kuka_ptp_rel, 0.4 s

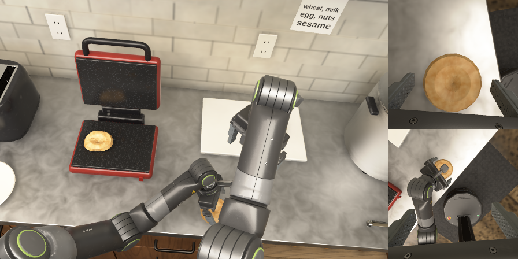R joints 119 -7 6 26 -116 32, 608 76 466, 0 0 -100, 0 -100 0, 110. L joints 38 3 80 -159 103 -45, 624 126 49, 17 -29 -94, -87 -50 0, 110. Torso joints 821. Camera 197 -105 1137, 43 39 -81, 74 -67 8

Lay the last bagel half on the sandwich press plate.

R: PTP_REL {A1 -0.04, A2 -0.01, A3 0.09, A4 -0.01, A5 -0.04, A6 0.03}
L: PTP_REL {A1 -1.00, A2 -0.34, A3 -1.31, A4 -0.57, A5 -2.10, A6 -0.96}
